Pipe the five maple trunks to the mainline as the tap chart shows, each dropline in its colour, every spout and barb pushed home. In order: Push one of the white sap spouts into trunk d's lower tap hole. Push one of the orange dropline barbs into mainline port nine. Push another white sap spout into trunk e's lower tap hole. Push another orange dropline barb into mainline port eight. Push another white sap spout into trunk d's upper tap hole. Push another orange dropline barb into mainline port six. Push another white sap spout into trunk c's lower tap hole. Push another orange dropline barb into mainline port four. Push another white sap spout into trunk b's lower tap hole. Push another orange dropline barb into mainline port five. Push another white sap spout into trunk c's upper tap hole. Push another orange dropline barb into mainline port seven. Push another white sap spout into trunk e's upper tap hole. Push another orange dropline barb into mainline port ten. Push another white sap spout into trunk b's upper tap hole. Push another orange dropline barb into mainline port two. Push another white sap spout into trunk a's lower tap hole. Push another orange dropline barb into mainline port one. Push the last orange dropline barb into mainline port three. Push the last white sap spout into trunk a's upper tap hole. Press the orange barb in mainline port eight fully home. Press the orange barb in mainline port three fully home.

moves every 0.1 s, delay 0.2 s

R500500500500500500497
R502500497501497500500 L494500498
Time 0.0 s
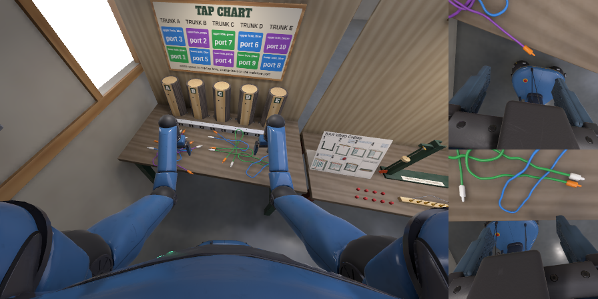C554 R554673371500600500600500500094e554637294 L437673368500600500600500500094e443638292 E501554

R506501492502493501489 L484501494501501499494
R512502485504488501500 L471502489503502497500
R518503478506482501490 L460502485504502497489
R521503471507477500500 L453502481505502497500
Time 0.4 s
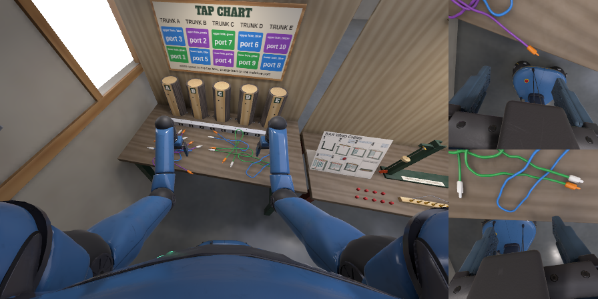C554 R556674368499600502600501508083e555638291 L432674366501600501600499499089e441639290 E501554

R522501467508475499491 L451502477505503497495
R520499465508474499500 L451502474506503498500
R518497464508474497491 L453502472506503498495
R516495462509474496500 L455501469506503499500
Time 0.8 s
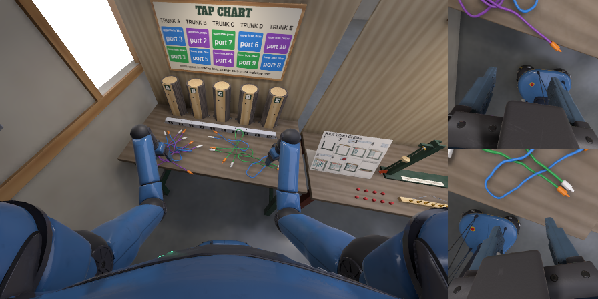C554 R566675356496599513591498542064e558646277 L411675357506599509600494495078e434643282 E501554

R513493461509474495491 L456500467507503500495
R510489460508475493500 L459500464507503501500
R508487460508475492493 L461499461507503502494
R506486462508477492500 L463498459508503502500
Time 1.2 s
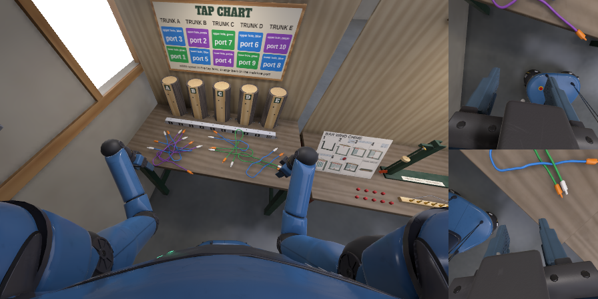C554 R572672339495597525567485573046e558652258 L391675343508598519599494489068e428646271 E501554

R503485466507479491497 L466497457508503503494
R501487474505484492500 L469496455508502505500
R501492483503490495500 L472495454507502506494
R501496492502494498500 L475494453507503507500
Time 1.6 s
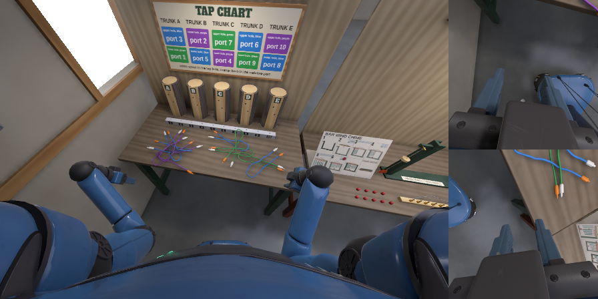C554 R575665323497594535537468587036e554653241 L376674324505595531599499484056e428650260 E501554

R500499498 L478493451507503508494
R500500500 L482492450507502509500
L486490449506502510494
L490489449505502512500
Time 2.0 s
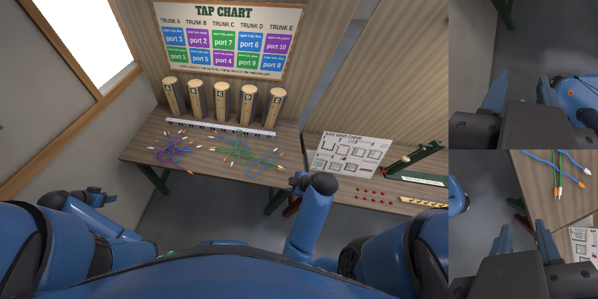C554 R575664320497593538529465589036e552653236 L366671302496591542597513481044e433652249 E501554

L494488452504501512500
L497490462503501510500
L498493474502500507500
L499497486501500504500
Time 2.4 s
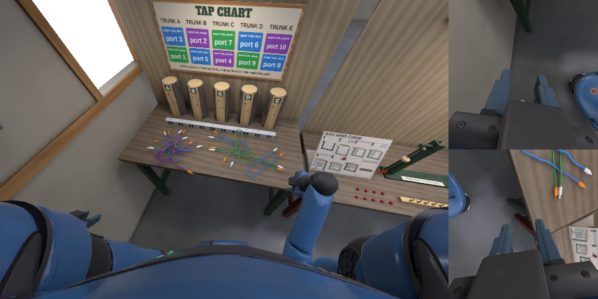C554 R575664320497593537529465589036e552653236 L362666281482585549593531480038e442653243 E501554

L499499496500500501497
L500500500499500500497
L500500500499500500497
L500500500500500500497
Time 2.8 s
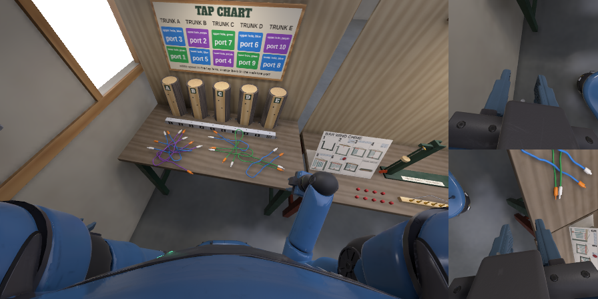C554 R575664320497593537529465589036e552653236 L362665275478584550591536480038e445653242 E501554

L500500500500500500497
hold
hold
hold
B503501499
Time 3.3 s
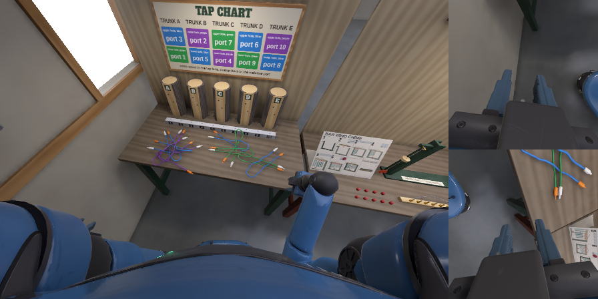C554 R575664320497593537529465589036e552653236 L362665275478584550591536480035e445653242 E501554

B507504498
B511506498
B515508497
B519510495
B523513494
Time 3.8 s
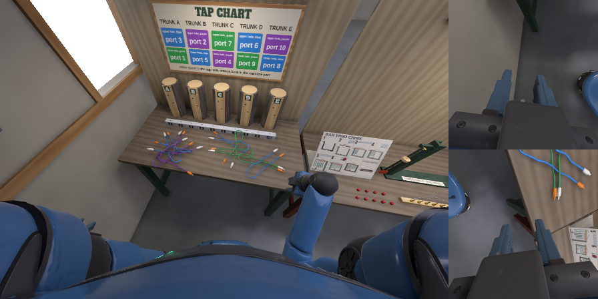C553 R575664320497593538529465589036e551653237 L362664276478584550591536480035e445653243 E501554

B527515494
B530516493
B533517492
B536519491
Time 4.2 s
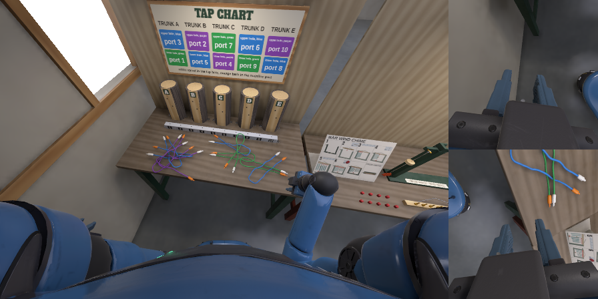C554 R575664320497593537529465589036e552653236 L362665276478584550591536480035e445653242 E501554

B539521491
B540521491
B541522490
B542523490
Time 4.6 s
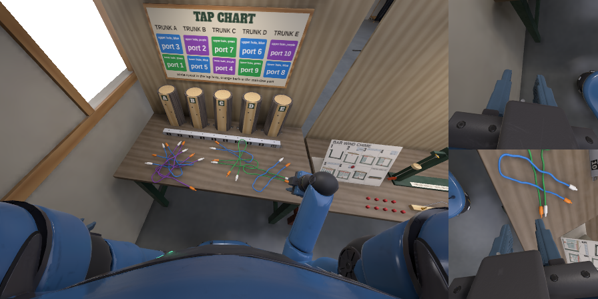C554 R575664320497593537529465589036e552653236 L362665276478584550591536480035e445653242 E501554

B543523490
B543522490
B543522490
B541522490
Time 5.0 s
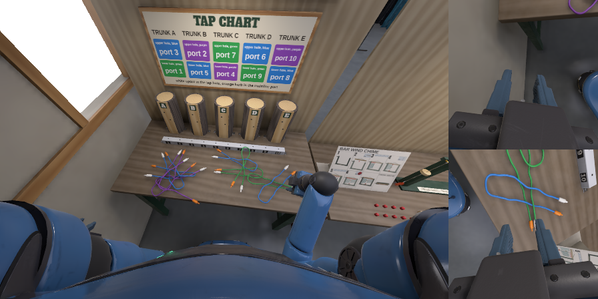C554 R575664320497593537529465589036e552653236 L362665275478584550591536480035e445653242 E501554

B540522490
L500499499 B539521491
B537519492
B534518492
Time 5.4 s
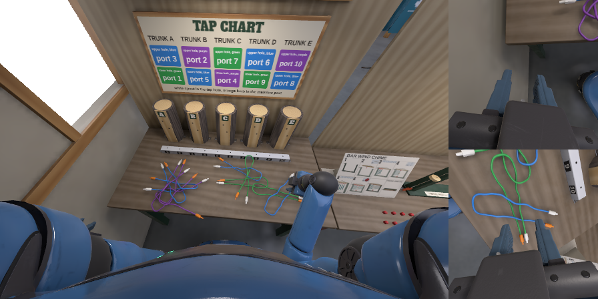C554 R575664320497593537529465589036e552653235 L362665275478584549591536480035e445653241 E501554

B531517492
B527515493
B524512494
B520511495
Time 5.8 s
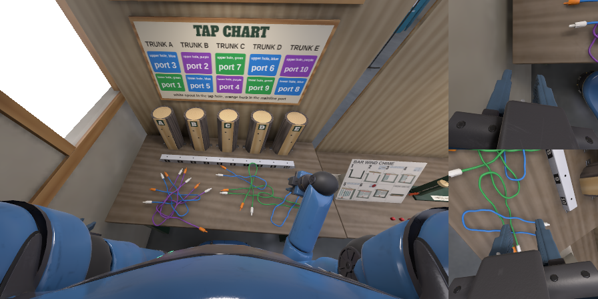C554 R575664320497593537529465589036e552653235 L362665275478584549591535480035e445653241 E501554

B517509496
B512507497
B508504499
hold
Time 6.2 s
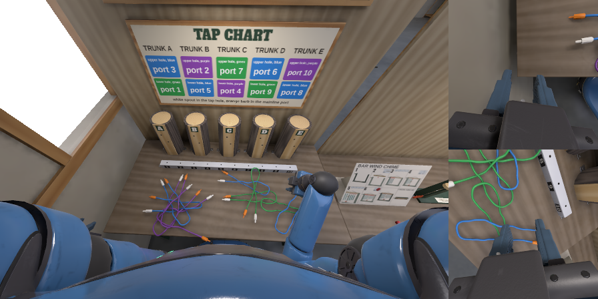C554 R575664320497593537529465589036e552653236 L362665275478584549591535480035e445653241 E501554

hold
R501499498500500500500
hold
hold
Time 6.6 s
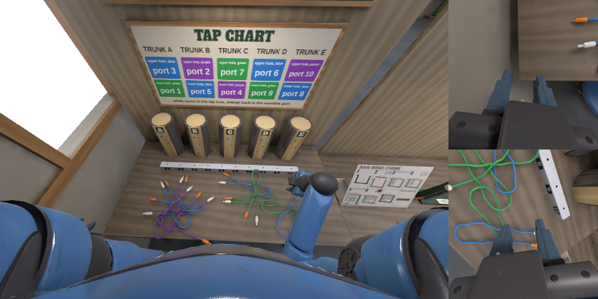C554 R575664320497593537529465589036e552653235 L362665275478584549591535480035e445653241 E501554

hold
hold
E499510
E497526
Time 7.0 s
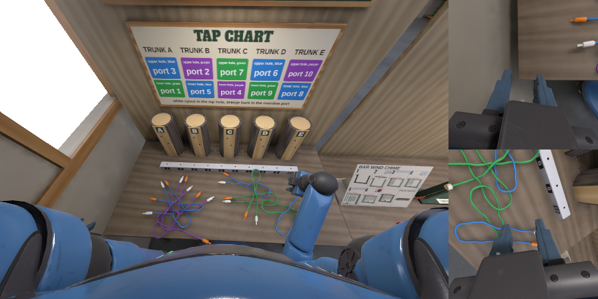C554 R575663320497593537529465589036e552653236 L362665275478584550591536480035e445653242 E501554

E496537
E497531
hold
hold
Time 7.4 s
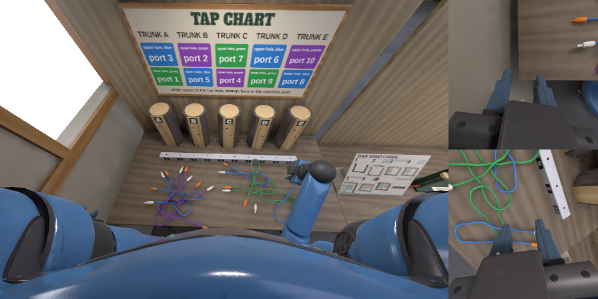C558 R574662322497593537528465589036e552651238 L362663276478584549591536481035e445652243 E500558

hold
hold
hold
hold
